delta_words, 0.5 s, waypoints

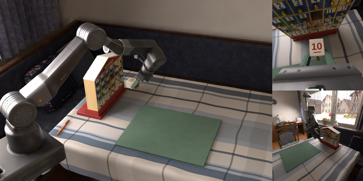R -49 972 1669, -50 81 28, 49 0 87, 45. Base. Camera 1134, -2 52 85, 100 5 0

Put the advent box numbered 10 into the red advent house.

R left 60 up 11 away 53 ccw 6 close 4 B500500500
